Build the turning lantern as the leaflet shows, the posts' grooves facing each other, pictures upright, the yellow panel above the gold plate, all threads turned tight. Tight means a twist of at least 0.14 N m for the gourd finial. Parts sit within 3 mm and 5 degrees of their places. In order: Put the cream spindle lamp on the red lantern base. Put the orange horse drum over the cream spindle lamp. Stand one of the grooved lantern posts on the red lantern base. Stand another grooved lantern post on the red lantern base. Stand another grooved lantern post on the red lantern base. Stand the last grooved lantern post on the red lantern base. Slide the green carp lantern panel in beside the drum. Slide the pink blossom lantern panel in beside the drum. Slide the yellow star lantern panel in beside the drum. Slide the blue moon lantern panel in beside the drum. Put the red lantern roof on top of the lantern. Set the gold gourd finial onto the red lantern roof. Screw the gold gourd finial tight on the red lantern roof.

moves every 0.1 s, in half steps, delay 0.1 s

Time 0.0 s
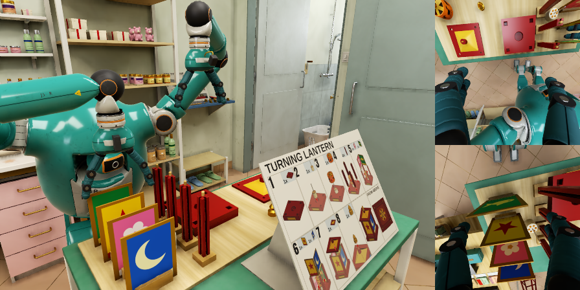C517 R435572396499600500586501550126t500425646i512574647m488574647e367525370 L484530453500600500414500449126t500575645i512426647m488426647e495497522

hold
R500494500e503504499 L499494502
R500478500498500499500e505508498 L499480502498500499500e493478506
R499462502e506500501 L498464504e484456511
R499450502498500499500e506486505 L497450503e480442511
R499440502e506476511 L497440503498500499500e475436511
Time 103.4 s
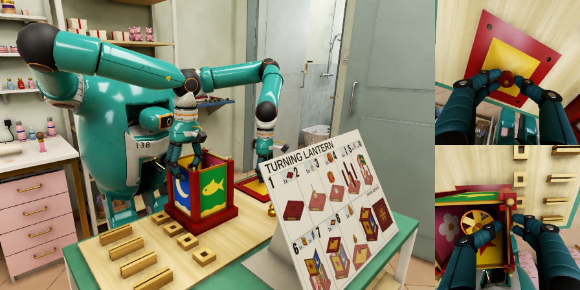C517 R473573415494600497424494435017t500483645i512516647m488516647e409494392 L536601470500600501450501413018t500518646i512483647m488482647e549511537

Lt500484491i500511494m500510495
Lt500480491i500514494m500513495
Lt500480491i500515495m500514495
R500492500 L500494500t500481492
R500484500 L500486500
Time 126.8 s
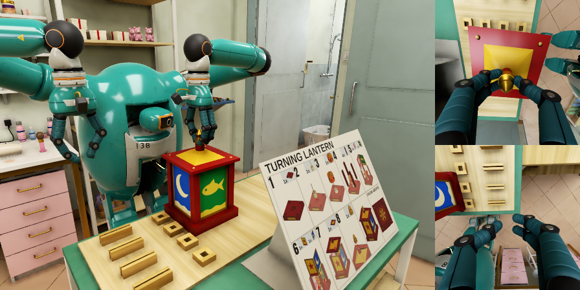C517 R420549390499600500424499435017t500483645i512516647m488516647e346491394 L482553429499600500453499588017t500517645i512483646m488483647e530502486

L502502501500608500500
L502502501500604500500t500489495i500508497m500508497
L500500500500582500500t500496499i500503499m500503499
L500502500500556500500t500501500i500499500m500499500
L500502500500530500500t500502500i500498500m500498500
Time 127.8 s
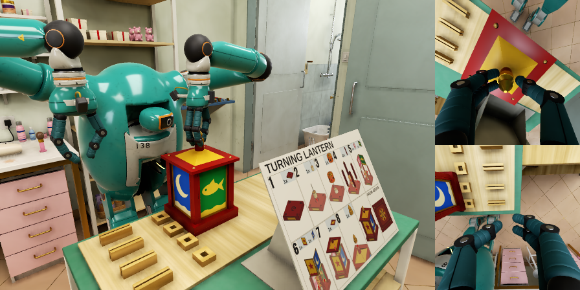C517 R420549390499600500424499435017t500483645i512516647m488516647e346491394 L482553429500600501537499593029t500523645i512477646m488477647e530507485

L500500500500472500500
L500500500500444500500i500501500e500486504
L500500500500420500500
L498498499500404500500
L498500499500394500500
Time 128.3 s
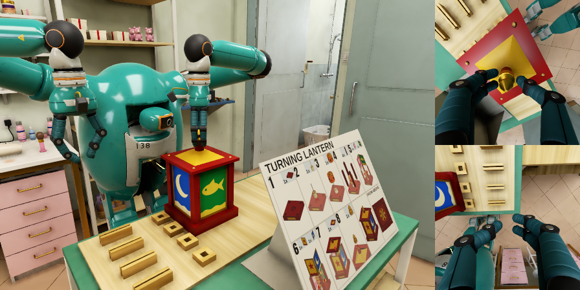C517 R420549390499600500424499435017t500483645i512516647m488516647e346491394 L482553429500600500482500598029t500524645i512477646m488477647e530504486

L498500499500392500500
L500500500502394501500
L500500500502392501500e496478505
L498500499501392498500
L498498499501392498500
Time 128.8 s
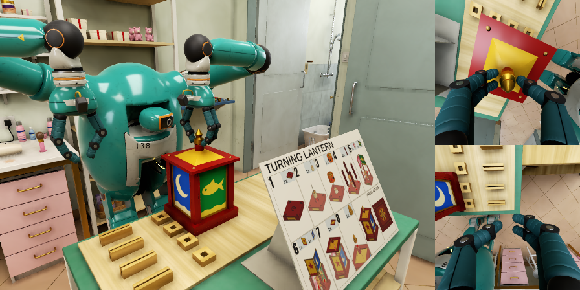C517 R420549390499600500424499435017t500483645i512516647m488516647e346491394 L482553428500600501407500537029t500524645i512477646m488477647e529499487

L499500497500394500500
L501500498500392500500
L501500498500392500500e494478504
L501500498500392500500
L501500498502394501500
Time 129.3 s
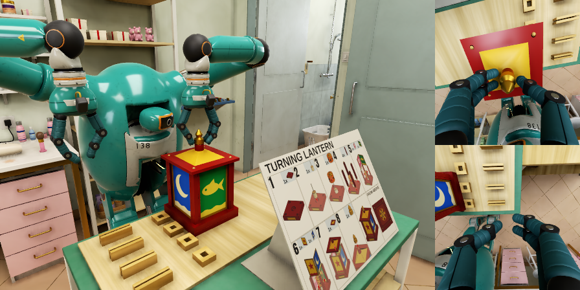C517 R420549390499600500424499435017t500483645i512516647m488516647e346491394 L482553428500600500419500441029t500524645i512477646m488477647e528494488

L500498500502394501500
L501500498500392500500e492474507
L503500499500392500500
L502498501500394500500
L502500501502392501500
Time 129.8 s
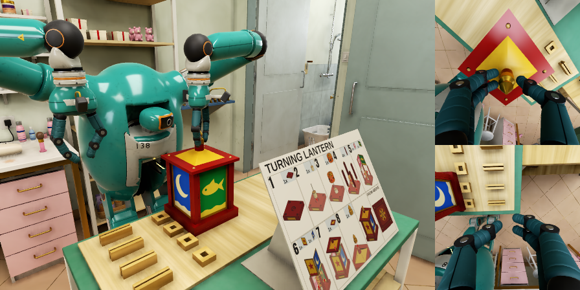C517 R420549390499600500424499435017t500483645i512516647m488516647e346491394 L482553428500600500506500400029t500524645i512477646m488477647e526488489

L500500500502394501500
L500500500502394501500e487472505
L500498500501392498500
L500500500501392498500
L499500502502394501500
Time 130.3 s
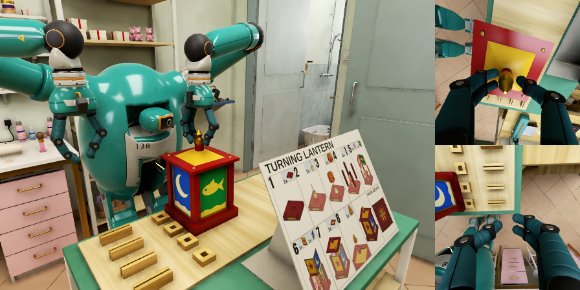C517 R420549390499600500424499435017t500483645i512516647m488516647e346491394 L483553428500600500588500452029t500524645i512477646m488477647e522481491

L501500503502394501500
L501500503500394500500
L499500502500396500500t500497500i500503500m500504500
L498500499502414501500t500495500i500504500m500505500
L498500499502440501500i500504500m500505500
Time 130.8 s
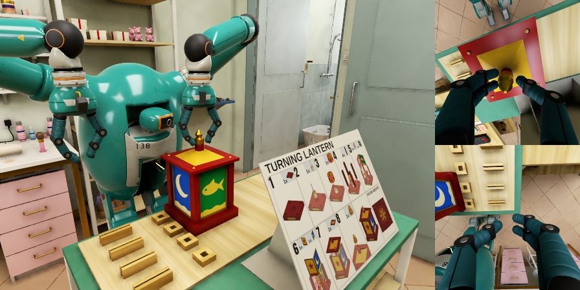C517 R420549390499600500424499435017t500483645i512516647m488516647e346491394 L483553428500600501591500542025t500522645i512479646m488479647e519475492

L500500500500468500500t500495500i500504500m500505500
Lt500500499i500504500m500505500
Lt500496499i500502499m500503499
Lt500489496i500508497m500507497
Lt500481492i500512495m500511495
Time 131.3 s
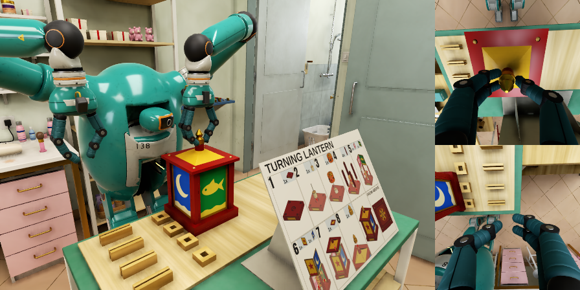C517 R420549390499600500424499435017t500483645i512516647m488516647e346491394 L483553428500600501584500555019t500519645i512482646m488483647e518474492

Lt500484494i500511496
L500498500500520500500t500486495
L500498500500550500500t500487495m500510497e505508498
L500500500498576499500
L501500498498594499500
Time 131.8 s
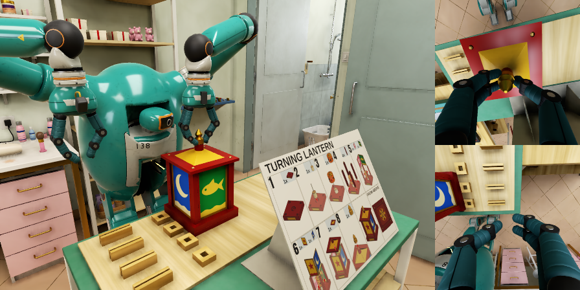C517 R420549390499600500424499435017t500483645i512516647m488516647e346491394 L483553428500600500597500524017t500517645i512482646m488484646e519476492

L501500498500604500500
L500500500500606500500t500488495i500510497
L500500500498608499500t500487495
L498500499498608499500t500485494i500512496m500511496e511520496
L498500499500608500500t500484493i500513495m500513495
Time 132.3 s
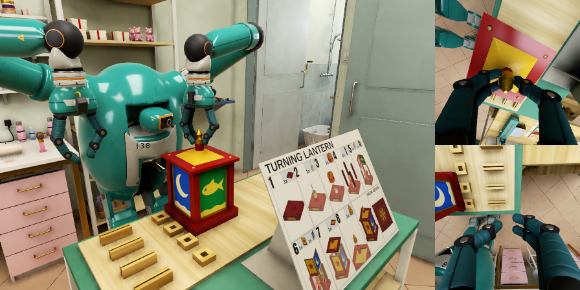C517 R420549390499600500424499435017t500483645i512516647m488516647e346491394 L482553428500600500573500432017t500517645i512482646m488484646e524483490

L500500500500606500500t500483493i500514495
L500500500500608500500t500485494i500512496m500512496
L499500502498608499500t500488495i500510497m500509497
L497500501498608499500e508518497
L499500502500608500500i500509497
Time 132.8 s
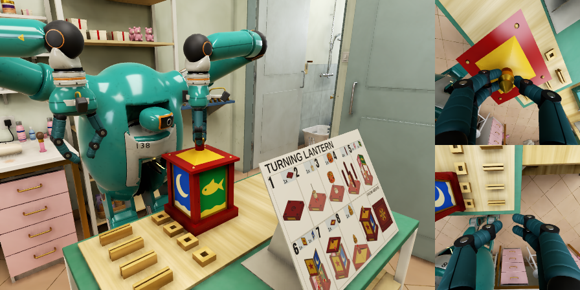C517 R420549390499600500424499435017t500483645i512516647m488516647e346491394 L482553428500600500481500402017t500517645i512482646m488484646e526490489

L499500502500606500500i500510497
L500500500499608502500
L499500502499608502500t500487495
L501500503497608501500i500511497e505516498
L501500503498608499500t500486494i500511496m500510496
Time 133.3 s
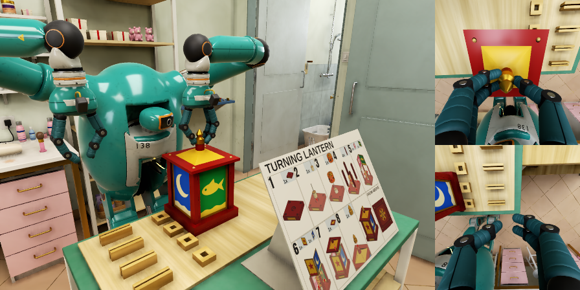C517 R420549390499600500424499435017t500483645i512516647m488516647e346491394 L482553428500600501407500463017t500517645i512482646m488484646e529496488

L502500501500608500500t500487495
L500502500500608500500t500488496i500509497m500508497
L500502500499608502500t500487495i500510497m500509497
L501500503499608502500t500488495i500509497m500508497e505514498
L502500501500606500500t500486494i500511496m500510496
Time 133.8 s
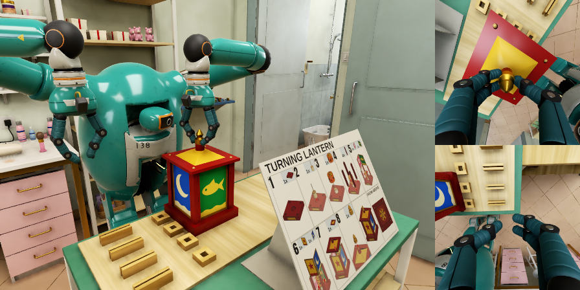C517 R420549390499600500424499435017t500483645i512516647m488516647e346491394 L482553429499600501419499559017t500518645i512483646m488484646e530501487

L502500501498608499500t500484493i500512496m500511496
L500500500500608500500t500486495i500511497m500510497
L502502501500608500500t500484493i500512496m500511496e501512498
L502502501499608502500t500488495i500509497m500508497
L502500501499590502500t500495498i500504499m500504499
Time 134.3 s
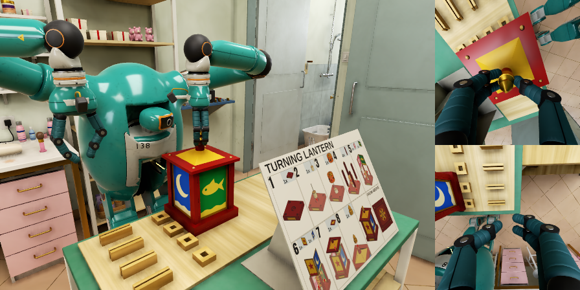C517 R420549390499600500424499435017t500483645i512516647m488516647e346491394 L482553429500600500506500600017t500517645i512482646m488484646e530505486

L501502498500566500500t500501500i500499500m500499500
L501502498501538498500t500502500i500498500m500498500
L500500500500514500500t500503500i500497500m500497500
Lt500504500i500497500m500496500
Li500497500
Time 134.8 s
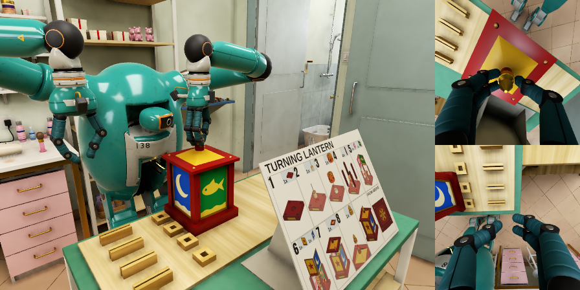C517 R420549390499600500424499435017t500483645i512516647m488516647e346491394 L483553429500600500538500593023t500521645i512479646m488481646e531507486

hold
Li500498500
L500500500500484500500i500499500
L500500500500458500500i500501500m500499500
L498500499500432500500t500501500i500501500
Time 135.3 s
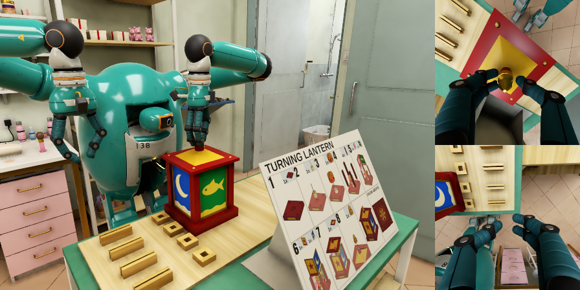C517 R420549390499600500424499435017t500483645i512516647m488516647e346491394 L483553429500600500524500597028t500523645i512477646m488479646e531506486

L497500501501412498500m500498500
L499500502501400498500e498480504
L500500500500396500500
L498500499500398500500
L498498499502398501500
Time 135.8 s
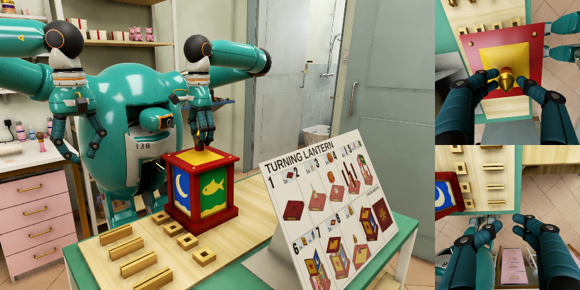C517 R420549390499600500424499435017t500483645i512516647m488516647e346491394 L482553429500600500438500578029t500524645i512478646m488477646e530502486

L498500499502398501500
L498500499500396500500e496478505
L501500498500396500500
L501500498500396500500
L500500500500396500500
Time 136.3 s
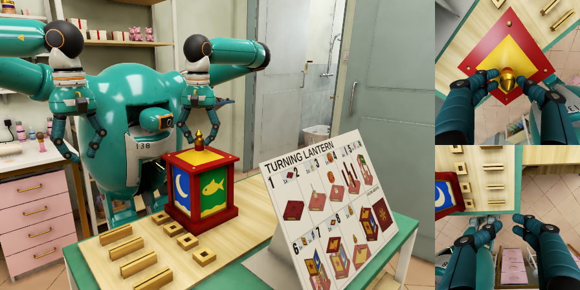C517 R420549390499600500424499435017t500483645i512516647m488516647e346491394 L482553428500600501400500493029t500524645i512478646m488477646e529497487

L499498497500396500500
L501500498502396501500e490476502
L501500498502398501500
L501498498501396498500
L501500498501396498500
